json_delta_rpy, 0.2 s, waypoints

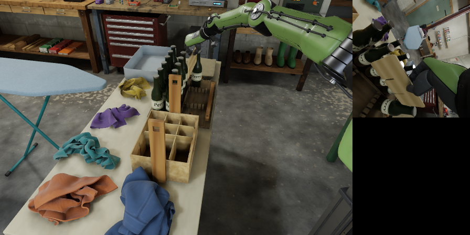R 269 -880 289, -15 -49 -86, 95 -30 0, 0, tips 16 39 124, 23 54 125, 7 53 125, -10 43 56. Base. Camera 516 248 773, -11 -78 -61, -99 14 1

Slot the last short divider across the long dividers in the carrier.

{"arm": {"position": {"x": 23.5, "y": -2.7, "z": 31.9}, "rotation": {"roll": -2.0, "pitch": 0.5, "yaw": 5.5}, "thumb": {"thumb_x": 0.0, "thumb_y": 13.0, "thumb_z": -4.0}, "index": {"index_x": -1.1, "index_y": -6.1, "index_z": -2.3}, "middle": {"middle_x": -1.5, "middle_y": -6.4, "middle_z": -2.8}, "ring": {"ring_x": 0.0, "ring_y": -0.4, "ring_z": 0.3}}}
